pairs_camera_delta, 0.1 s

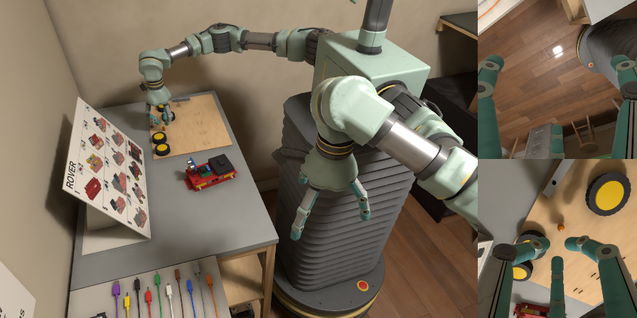R -296 -152 1316, 3 75 67, 95 -24 22, 24, tips 0 -20 146, 17 10 146, -17 10 147. L 160 94 656, 2 74 67, -29 -63 72, 142, tips 0 82 147, 71 -41 147, -71 -41 147. Base. Camera 825, -2 -74 -67

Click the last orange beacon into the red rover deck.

R: position x=-8 y=-6 z=+17 rotation rx=+0.0 ry=+2.1 rz=+2.6 grip=-1 thumb thumb_x=+0 thumb_y=+1 thumb_z=+0 index index_x=+0 index_y=+0 index_z=+0 middle middle_x=+0 middle_y=+0 middle_z=+0 | L: position x=+0 y=+0 z=+0
